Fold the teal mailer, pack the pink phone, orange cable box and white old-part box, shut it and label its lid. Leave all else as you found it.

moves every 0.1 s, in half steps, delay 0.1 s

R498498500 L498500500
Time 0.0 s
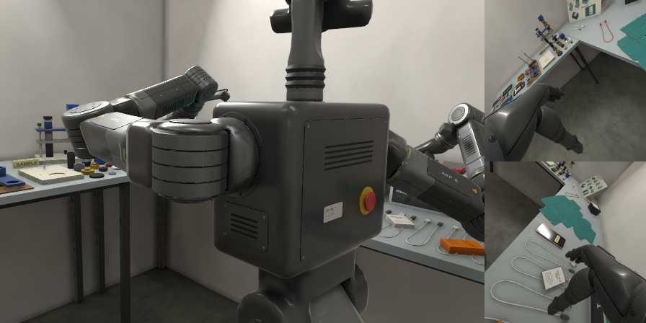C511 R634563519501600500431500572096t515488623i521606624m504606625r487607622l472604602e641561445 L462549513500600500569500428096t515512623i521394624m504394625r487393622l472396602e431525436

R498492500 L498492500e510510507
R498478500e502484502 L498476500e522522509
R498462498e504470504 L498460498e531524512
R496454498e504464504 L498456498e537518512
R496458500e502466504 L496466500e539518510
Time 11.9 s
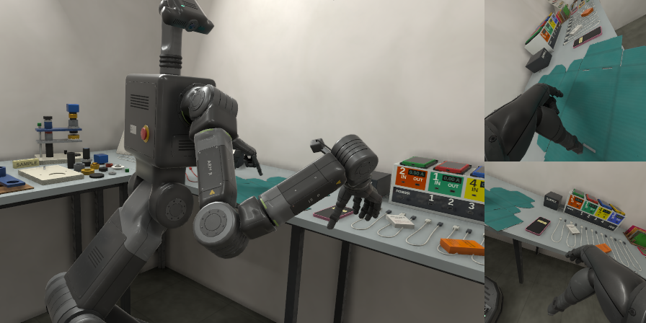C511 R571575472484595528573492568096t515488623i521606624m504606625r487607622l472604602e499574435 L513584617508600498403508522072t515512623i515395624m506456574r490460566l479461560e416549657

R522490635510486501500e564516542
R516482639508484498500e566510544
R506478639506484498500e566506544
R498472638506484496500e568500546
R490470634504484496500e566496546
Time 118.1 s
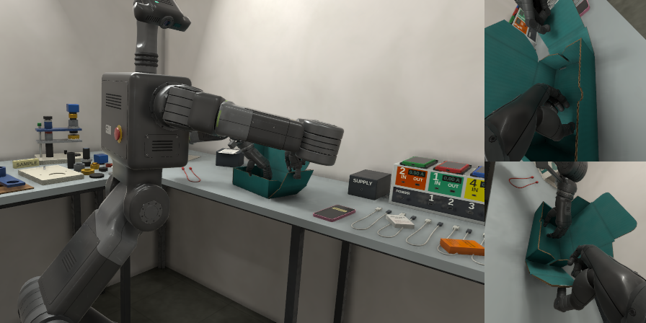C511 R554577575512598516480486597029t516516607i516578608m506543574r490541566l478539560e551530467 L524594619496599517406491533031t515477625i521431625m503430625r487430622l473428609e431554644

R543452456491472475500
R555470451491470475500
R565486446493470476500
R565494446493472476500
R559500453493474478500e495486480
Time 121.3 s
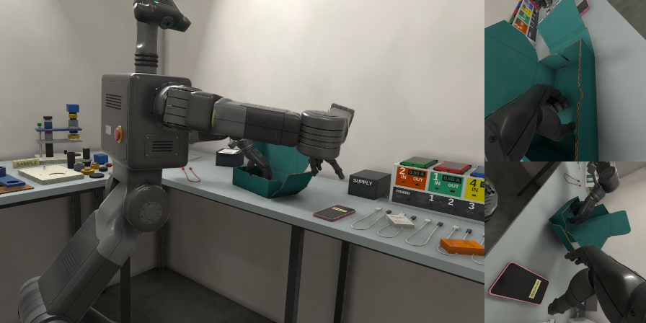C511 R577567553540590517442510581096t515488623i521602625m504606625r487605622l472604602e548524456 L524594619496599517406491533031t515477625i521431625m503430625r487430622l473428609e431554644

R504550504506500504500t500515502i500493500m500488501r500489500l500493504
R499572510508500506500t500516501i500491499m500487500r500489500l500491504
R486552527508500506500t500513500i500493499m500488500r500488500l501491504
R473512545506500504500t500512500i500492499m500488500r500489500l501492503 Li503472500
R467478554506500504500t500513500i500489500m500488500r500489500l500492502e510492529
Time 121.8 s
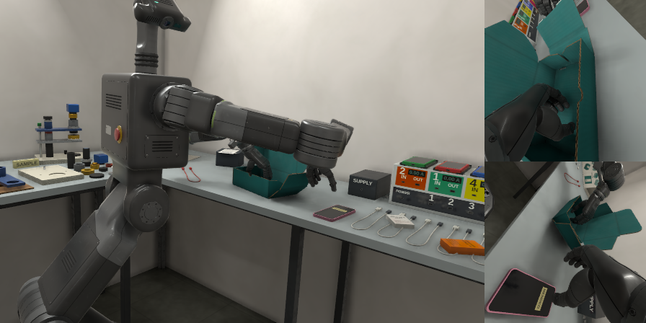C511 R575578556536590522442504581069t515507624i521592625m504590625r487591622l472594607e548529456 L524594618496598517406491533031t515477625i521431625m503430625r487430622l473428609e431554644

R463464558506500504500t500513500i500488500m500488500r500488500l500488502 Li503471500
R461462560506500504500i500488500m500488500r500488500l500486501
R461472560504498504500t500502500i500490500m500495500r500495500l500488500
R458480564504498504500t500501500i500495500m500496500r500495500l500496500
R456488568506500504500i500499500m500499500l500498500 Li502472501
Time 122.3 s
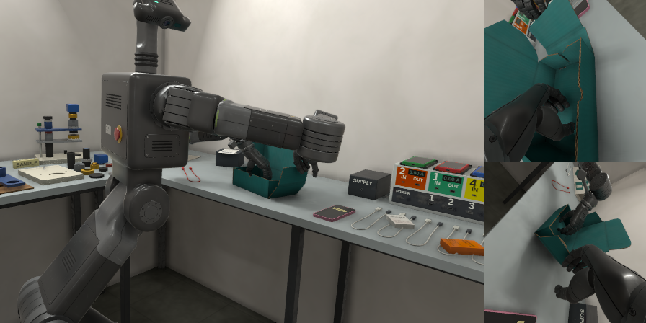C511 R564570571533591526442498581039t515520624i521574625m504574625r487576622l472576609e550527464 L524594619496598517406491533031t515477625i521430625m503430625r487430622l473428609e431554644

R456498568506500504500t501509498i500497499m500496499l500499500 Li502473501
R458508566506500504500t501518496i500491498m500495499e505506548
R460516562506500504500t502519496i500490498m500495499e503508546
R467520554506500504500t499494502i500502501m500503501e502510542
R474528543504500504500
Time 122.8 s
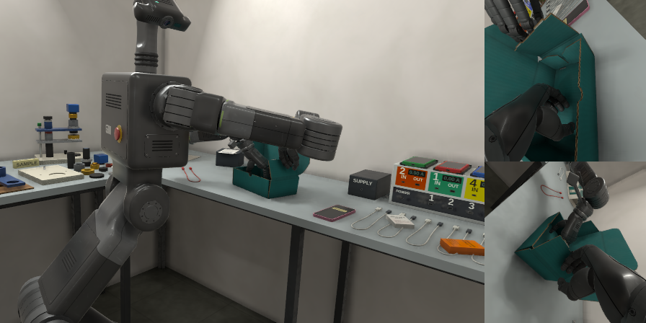C511 R552570588530590531442492581014t516537621i521565624m504567624r487573622l472575609e552529477 L524594619496599517406491533031t515477625i521431625m503430625r487430622l473428609e431554644

R482534533504500502500t499486503m500507502 Li503474501
R491540522504500500500m500503501
R495546514502500496500i500506501m501500500
R497544514499500490500i500507501m500499499
R495542516493502482500i501507501 Li503475502
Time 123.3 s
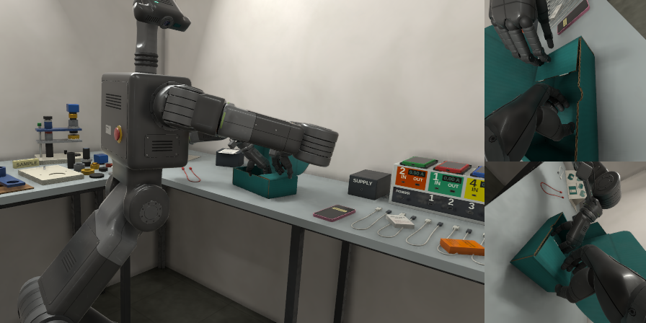C511 R548579594531589534442490581034t515522625i521570625m504573626r487573622l472575609e551534483 L524594619496599517406491533031t515477625i521431625m503430625r487430622l473428609e431554644

R497542512492502471500
R502540506494500466500
R508542502494498466500 Li502475501
R514540501494498470500i500499500
R516536499493500478500i500498500
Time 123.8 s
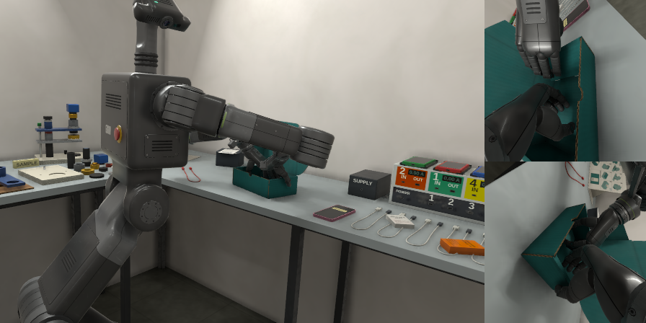C511 R548588596553580529442509581038t515521625i521576626m504572625r487573622l472575609e551536488 L524594619496599517406491533031t515477625i521431625m503430625r487430622l473428609e431554644

R514528495495500486500i500497500
R510516497i500496500 Li502474501
R508508498i500496500
hold
Ri500497500
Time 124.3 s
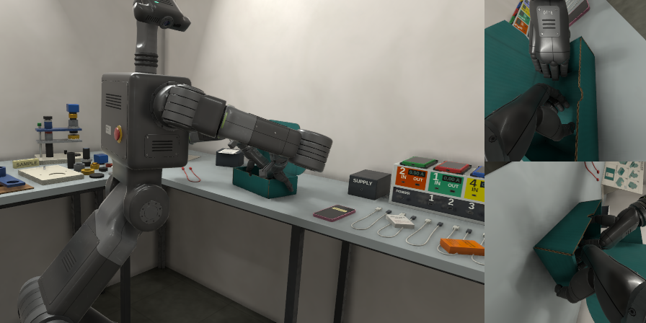C511 R550593595560576527442517580037t515522625i521574626m504572625r487573622l472575609e550539489 L524594619496599517406491533031t515477625i521431625m503430625r487430622l473428609e431554644

Ri500497500
Ri500496500
Rt500502500r500498500l500499500 Li502473501
R506502500500500498500t500506500i500498500m500496501r500494500l500495500
R506500498502500498500m500496500
R506500498504500498500t500505500m500495500r500494500l500495500 Li502473500
R506500498504500498500t500505500i500498499m500494500r500494500l500495500
R508500498508500500500t500505500m500495500r500494500l500495500
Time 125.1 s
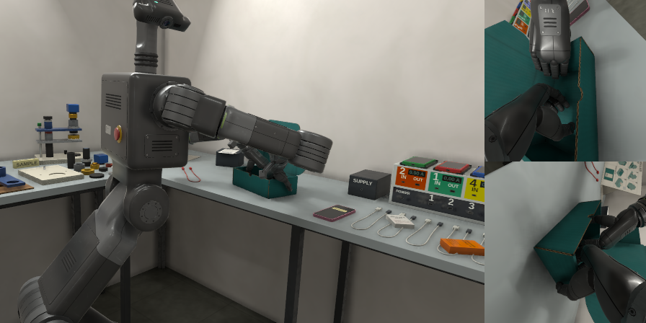C511 R550592595560574529442516580029t515527625i521574626m504569625r487567622l472570609e550539488 L524594619496599517406491533031t515477625i521431625m503430625r487430622l473428609e431554644

R508500498512500507500t500505500m500500499r500494500l500495500
R508500496515500511500t500505500i500499500m500501499r500494500l500494500
R508498496515500513500t501508497i500495499m500495498r500502500l501500500 Li503473501
R508500496515500511500t502520493i499488498m500491498
R508500498515500511500t503530486i499482495m501487496r500500498l500503500
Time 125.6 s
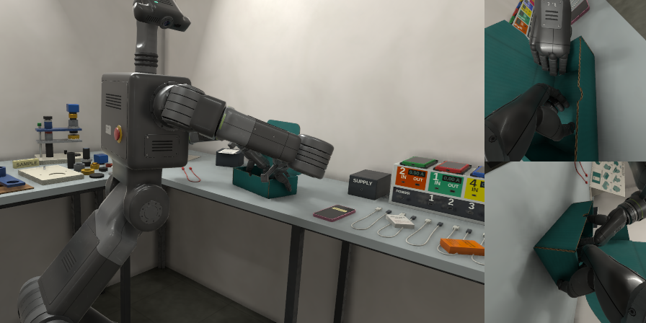C511 R550592595556574537442503581021t515534624i521572625m504567625r487563623l473563609e549541483 L524594619496599517406491533032t515477625i521430625m503430625r487430622l473428609e431554644

R506500498513500511500t503530486i499483495r500498499 Li502474501
R506500500513500511500t504530486i500483495m501487496r501492497
R504500502510500507500l500499500
R502500502506500504500t504528487i500487496r501492497
Ri499491497
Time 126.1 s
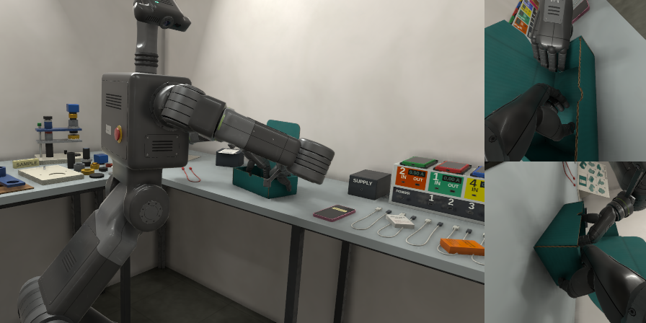C511 R551592594550574545442491581012t515537623i521564624m505564625r488562621l472565609e548543479 L524594619496599517406491533031t515477625i521431625m503430625r487430622l473428609e431554644

R500498504502500502500r501493497
Rt504527487i499493498m500491497l500498500 Li503474501
R498498506502500502500
Rt504527487m500492497
Rl501497499
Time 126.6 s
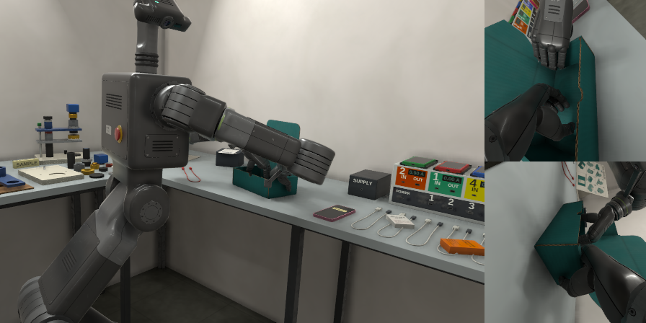C511 R551592594550574545442490581005t515540622i520559623m505560625r488561621l472564610e548543478 L524594619496599517406491533031t515477625i521431625m503430625r487430622l473428609e431554644

hold
Li502474502
Ri500496499
R498500506502500496500t503524489i500498500l500498500
R496504506503500482500t503521491i500499500m500494497r500494498
R494510506504502472500t502518493i500501501m500494498
R494514506501502476500t502516494m499495498
R496518504497502486500t502515494i501501500 Li503473501
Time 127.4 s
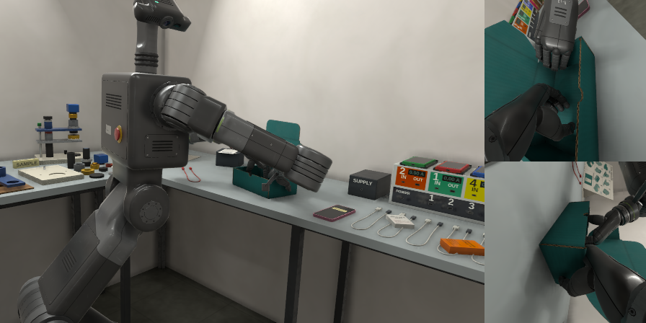C511 R551592594559566546442496581005t515540623i520560624m505560625r488560621l472562609e547548477 L524594618496598517406491533031t515477625i521431625m503430625r487430622l473428609e431554644

R496524504495500490500t502514495m500495498
R494528504497500490500t502513495r500496499
R496528504t502514494i499497499m501496498r500500501
R496528504500498494500 Li503473500
R496526504500498494500i500498499r500499500
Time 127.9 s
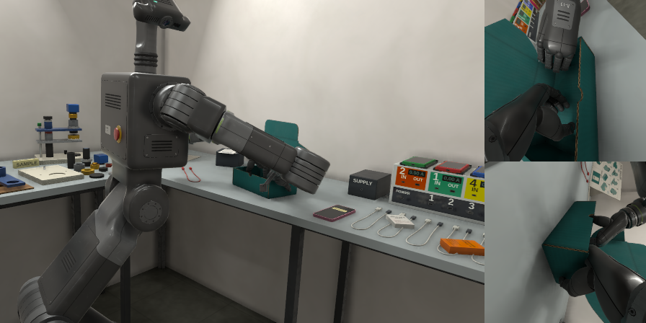C511 R551593594563565543442502582006t514540623i521560623m504560625r488560621l473561609e546549479 L524594618496598517406491533031t515477625i521431625m503430625r487430622l473428609e431554644

Rt503514495i500499500r500498499
Li503473501
Rt503513496m500497499 Li503472501
R498518504t501506498m500499499r500499500 L498534498
R498510504t500500499i500500499m500501500r500501500 L498536496
R500500504t500499500i500501500r500502500l500501500 L498538496i503473501
R502494504t500499500i500503500m500502500r500503500l500502500
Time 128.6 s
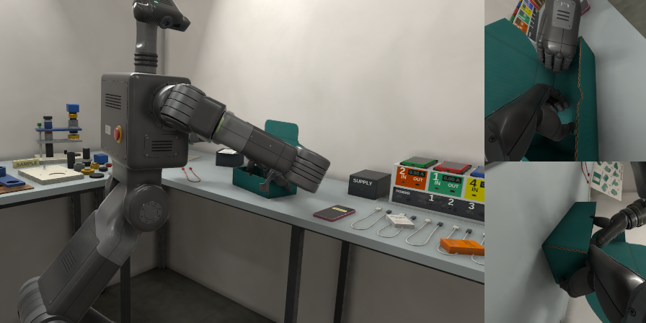C511 R551593594563565543442503581008t513537623i521560623m504560624r487560621l473561609e546549479 L524594618496598517406491533031t515477625i521432624m503430625r487430622l473428609e431554644

R502490504t500500499i500504500m500503500r500503500l500503500
R502488502t500498499i500505500m500505500r500504500l500505500
R500460500t500490500i500508501m500508500r500508500l500509500
R496420496t501488501i500507502m500507501
R498412492500506508500t501491502
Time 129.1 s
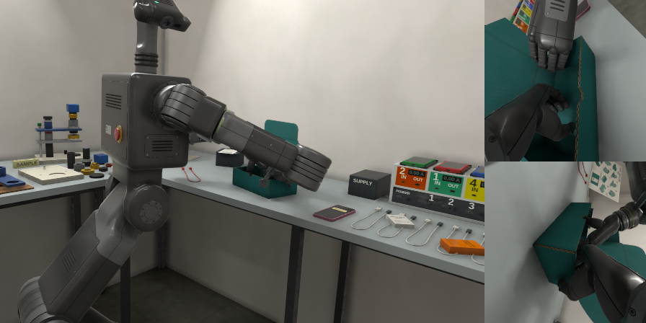C511 R550586594564563544442503581023t514530623i521568624m504567624r487567621l473569609e547548479 L524595618496599517406491533031t515477625i521432624m503430625r487430622l473428609e431554644

R503434490499514522500t501496501i500500501e514458495
R511460487498518532500
R521472481498520534500i500499500
R527482476500520534500
R530490472500520536500 Li504472502
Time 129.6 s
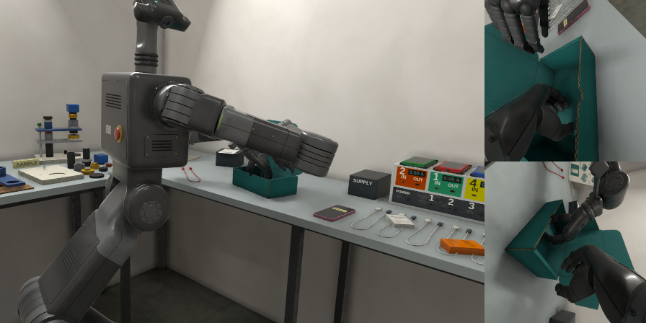C511 R551573590556575536452494587031t515523624i521569625m504570625r487570621l473572609e550538476 L524595618496599517406491533031t515477625i521432624m503430625r487430622l473428609e431554644

R530496472498518536500
R530498472498520536500 Li504473502
R532500472498520534500
R532500472500520534500
R534502474500520534500
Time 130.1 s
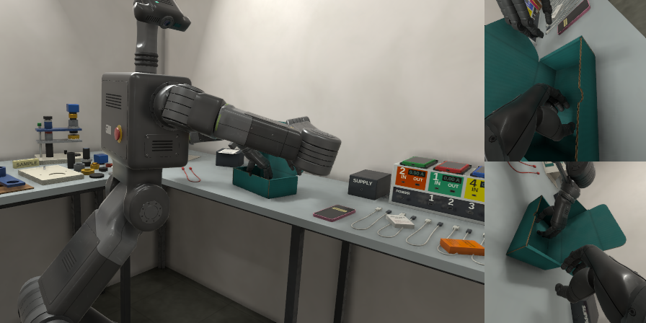C511 R556571582536589528472482594031t515523624i521569625m504570625r487570621l473572609e550536470 L524594618496599517406491533030t515477625i521433624m503430625r487430622l473428609e431554644

R535502478498520534500 Li503472502
R539504484498520534500
R540504494498518534500
R540506504498518534500
R539508514498520536500
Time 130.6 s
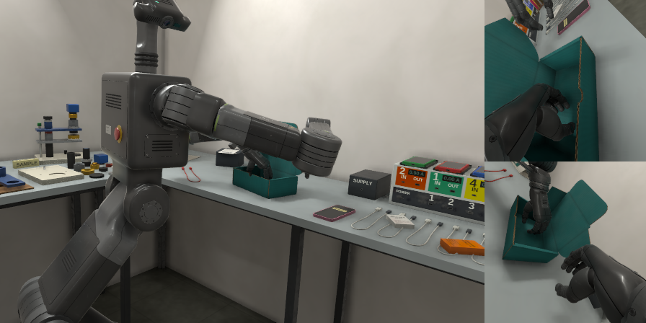C511 R564572577511597523495478597031t515523624i521569625m504570625r487570621l473572609e549535466 L524594618496598517406491533030t515477625i521433624m503430625r487430622l473428609e431554644

R539508518500520534500
R537508520500520534500
R535508524498520534500
R532510528498520534500
R522508533498520534500
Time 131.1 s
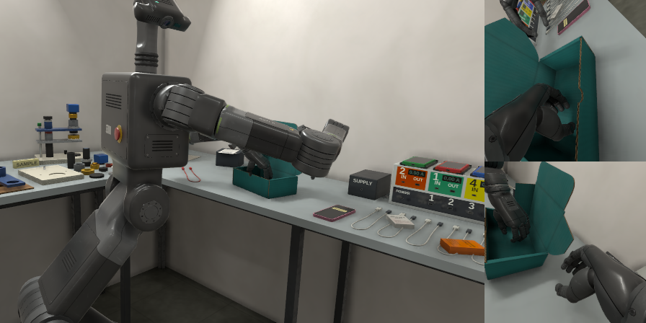C511 R573574581482596523522482596031t515523624i521569625m504570625r487570621l473572609e550537475 L524594618496598517406491533030t515477625i521433624m503430625r487430622l473428609e431554644

R508510535498520534500
R486508541501516526500e502500532 Li503471502
R465508544499510514500
R454504525500508504500
R456502498500512496500 Li503470501
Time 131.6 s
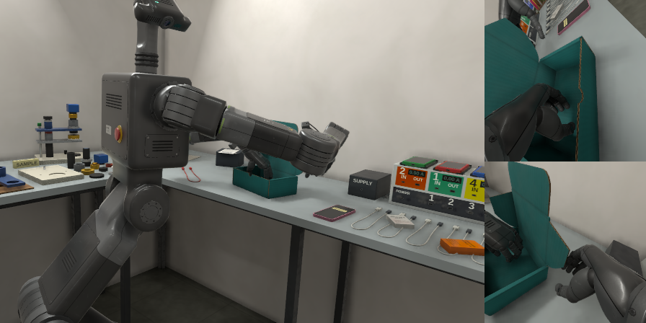C511 R569575591465590525538489592031t515523624i521569625m504570625r487570621l473572609e550538484 L524594618496599517406491533030t515477625i521433625m503430625r487430622l473428609e431554644

R461502480497520488500 Li503469501
R455500479493524482500
R450494491491526479500i501499500
R448492503491526477500 Li503468501
R451488517493526480500i501496500
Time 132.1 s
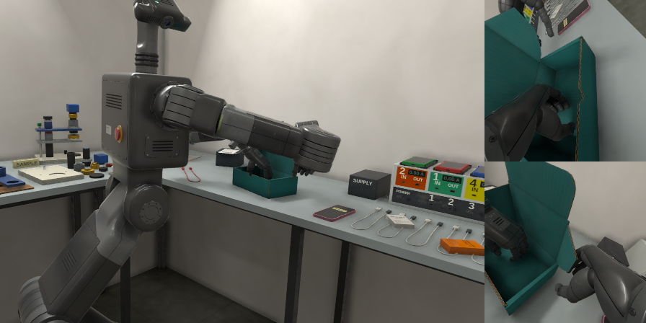C511 R558575587483595526553486583033t515523624i520573626m504570625r487570621l473572609e551535476 L524594618496599517406491533030t515477625i521433625m503430625r487430622l473428609e431554644

R454486525495528482500 Li503467500
R460490534499528486500i501496500
R468494540503528490500 Li504467500
R475498547506528492500
R487500549507528490500i502500500e488516569
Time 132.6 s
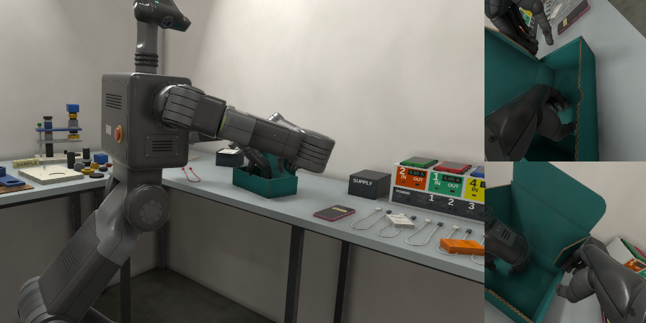C511 R549572593502596527569480569031t515523624i520568626m504570625r487570621l473572609e550538487 L524595618496598517406491533030t515477625i521432624m503430625r487430622l473428609e431554644

R499504550507528490500e486512569
R509504551506528492500i501502500
R510506539504520494500i500503500
R509504523500510498500i500503500m500502500
R506502494496494502500i499502500 Li504469501
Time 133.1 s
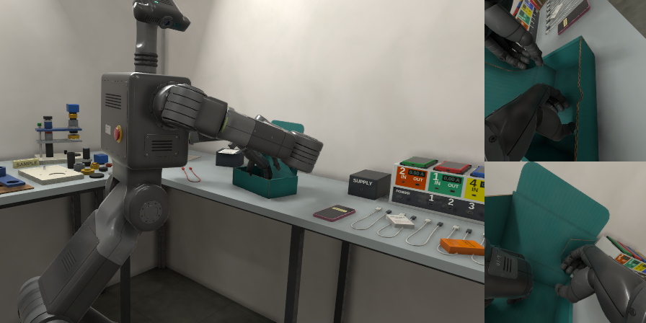C511 R548572604516594531581470550030t515523624i522568625m504568625r487570621l473572609e547542503 L524594618496599517406491533031t515477625i521431624m503430625r487430622l473428609e431554644

R502502466494480508500
R505502448491470510500i499500500m500504501 Li503470501
R513502445489466511500m500502501
R525502451489466511500m500500501
R532506460491468512500m500499500e512470437 Li503470501
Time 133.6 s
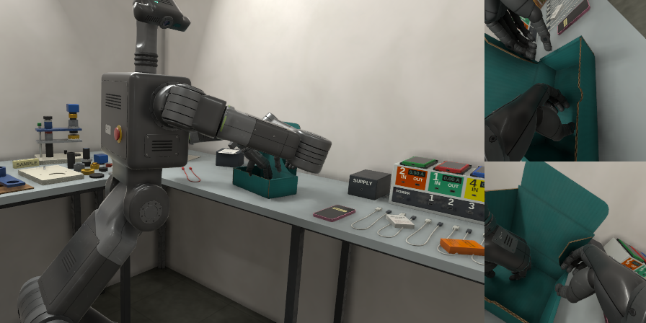C511 R547572595504596527571478567032t515523624i521569625m504571626r487570621l473572609e550539491 L524594618496599517406491533031t515477625i521431624m503430625r487430622l473428609e431554644

R538510468495470512500
R543510476503474516500 Li503471501
R537508486505482514500
R525504491506490508500
R512502497502496504500
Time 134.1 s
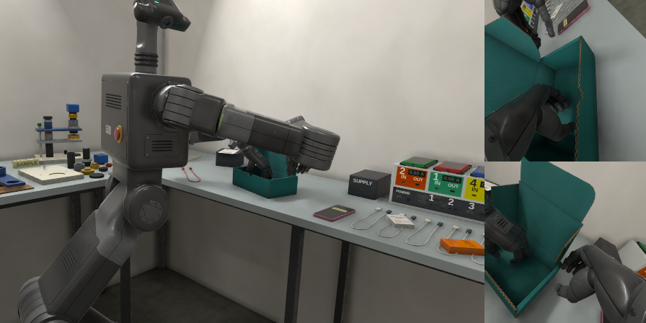C511 R555574588489596526557485581032t515523624i521570625m504570626r487570621l473572609e551535477 L524594618496599517406491533031t515477625i521432624m503430625r487430622l473428609e431554644

R506502500500498502500
Li503471502
hold
Li503472502
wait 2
R504504500 Li504471501
hold
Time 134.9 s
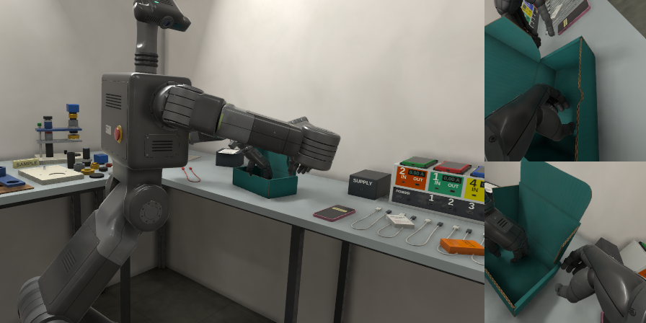C511 R555574588487595527555485582032t515523624i521570625m504570626r487570621l473572609e551534476 L524594618496599517406491533030t515477625i521433625m503430625r487430622l473428609e431554644

Li504470501
hold
hold
R489460487
R475418477
R475392477
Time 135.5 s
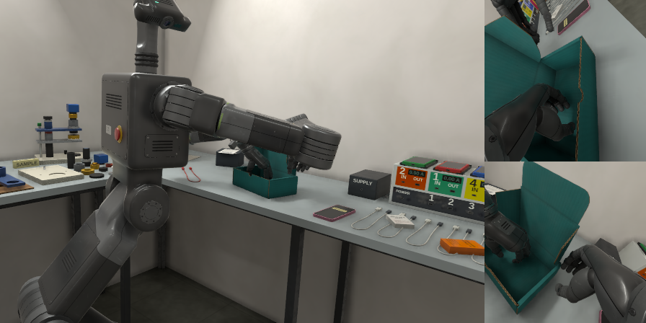C511 R554569586487595527555485582032t515523624i521570625m504570626r487570621l473572609e551534475 L524594618496599517406491533030t515477625i521433624m503430625r487430622l473428609e431554644

R481390487498496500500e508442498 Li503469501
R492386500492486498500e509434517
R501388512486476493500e508430537
R505390526484470491500
R502398542484470491500
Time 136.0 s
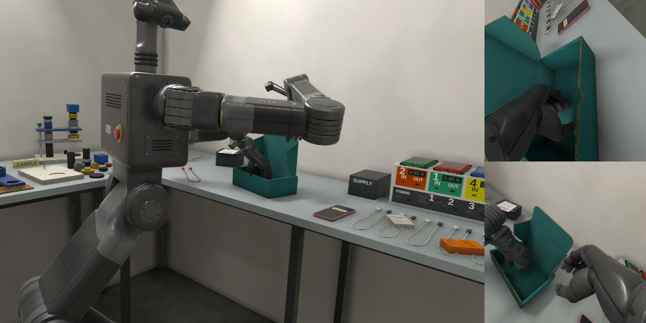C511 R550539584488597520545488588032t515523624i521570625m504570626r487570621l473572609e553519477 L524594618496598517406491533030t515477625i521432625m503430625r487430622l473428609e431554644

R492424570484470491500
R485456595485470489500
R480484611485474489500 Li504468501
R480498613488478491500
R485514587494488496500e469484590
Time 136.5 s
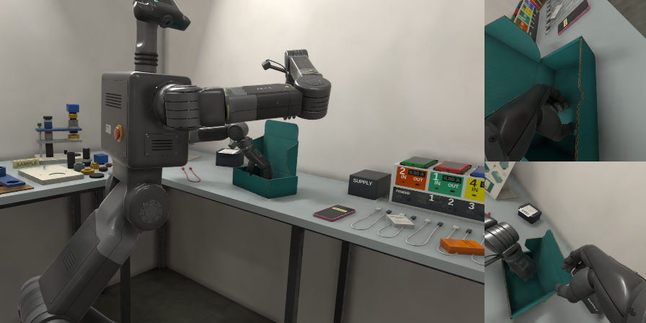C511 R547525602493600504522497598032t515523624i521570625m504570626r487570621l473572609e550505504 L524594618496599517406491533030t515477625i521432625m503430625r487430622l473428609e431554644

R493522558498496498500 Li503468500
R501526524
R502526504502500498500 L496538496
R493522490504500496500 Li503468500
R481522479507500490500
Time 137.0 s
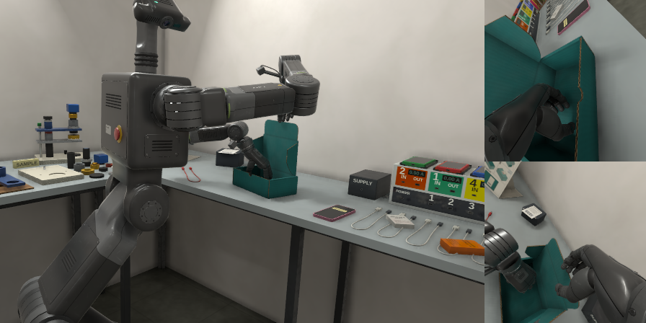C511 R543529615495600501516500599031t515523624i521570625m504569625r487570621l473572609e546505517 L524594618496599517406491533031t515477625i521432624m503430625r487430622l473428609e431554644

R473528474511502485500
R474534472515502479500
R476540473517502477500m500503503 Li503470500
R477544475515502479500m499504503
R479550477511502481500m499505504
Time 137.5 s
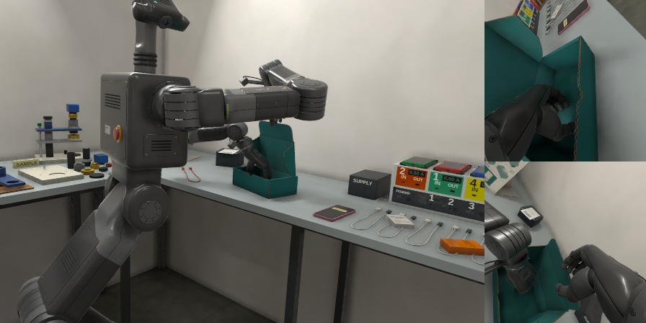C511 R534532610514598516514481597030t515523624i521570625m504567623r487570621l473572609e550507507 L524594618497599517406491533032t515477625i521430624m503430625r487430622l473428609e431554644

R483558477509500480500m499506504 Li504471501
R489564481509502482500m500507505 Li504472501
R495566486511502485500m500507505
R497558490509500488500e503532488 Li504473501
R500554494507500490500m500506502r501496500
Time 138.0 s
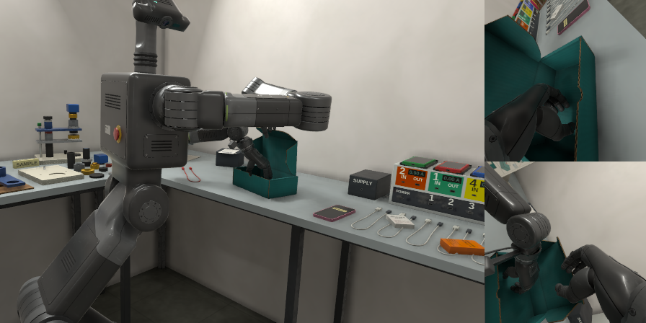C511 R529543605532590528510467594031t515523624i521570625m504570626r487574621l473572609e552514501 L524594618497599517406491533031t515477625i521431624m503430625r487430622l473428609e431554644

R508550502r501495500
R516548509502502498500r501494500
R525540513m499504501r501494500 Li503473502
R529538516m499504500r501494500
R533536518500500502500r501493500
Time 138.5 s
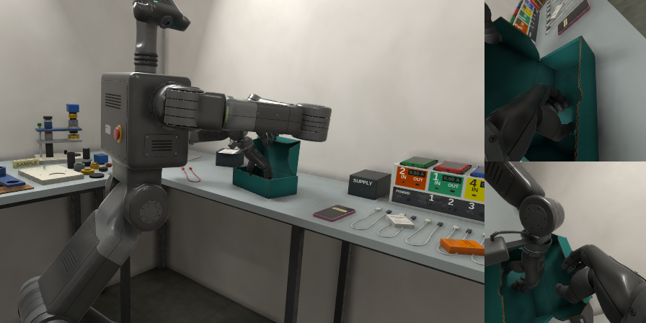C511 R532553607537588531508464593032t515523624i521570625m504570627r487573622l473572609e551522501 L524594618497599517406491533031t515477625i521431624m503430625r487430622l473428609e431554644

R535536520500500500500
R533530518502500498500m499504500r501494499
R525522513502500498500
R504502498500500502500m500503500e502494498
R483480483498500506500r500499500
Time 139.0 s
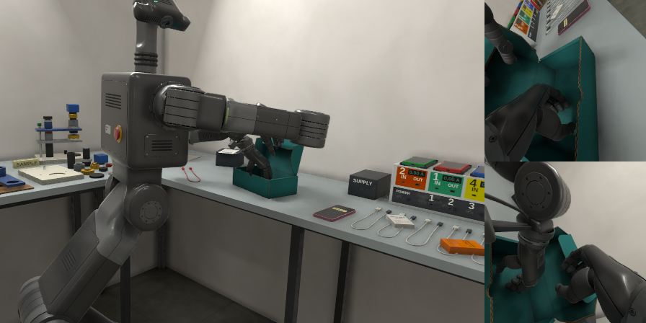C511 R537559611538587532507463593032t515523624i521570625m504572626r488567621l473572609e551526501 L524594618497599517406491533031t515477625i521432625m503430625r487430622l473428609e431554644

R475464479m500502499
R481458481r500501501
R491452489498502502500m500501500r500502501
R502448498m500499500
R512446507m500497500r499502500
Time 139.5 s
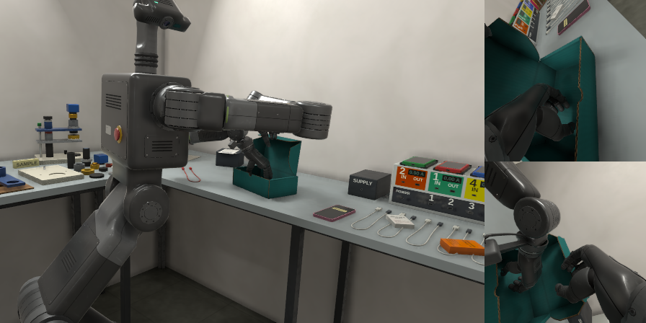C511 R532548607536588530509464593033t515523624i521570625m504573625r488568622l473572609e552520500 L524594618497599517406491533031t515477625i521432625m503430625r487430622l473428609e431555644

R518448507500500502500r499502500e500462500
R511452491499506510500m500498500e500462492
R504460468499512520500r500501500
R501474444498518528500
R504488428498520532500
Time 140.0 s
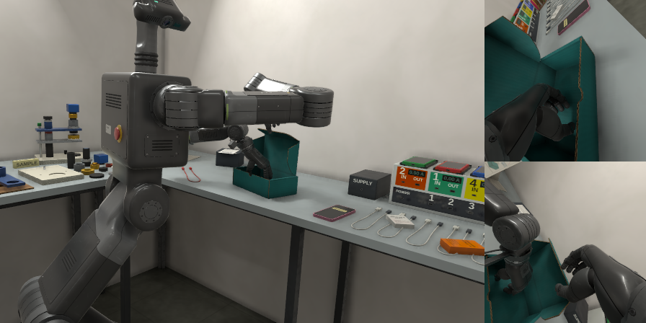C511 R533536603529591528517466592032t515523624i521570625m504570625r487570622l473572609e552511499 L524594618497599517406491533031t515477625i521432625m503430625r487430622l473428609e431554644

R508498422498522532500
R512506427498520530500
R511506449499514522500 Li503472501
R507504476499508512500
hold
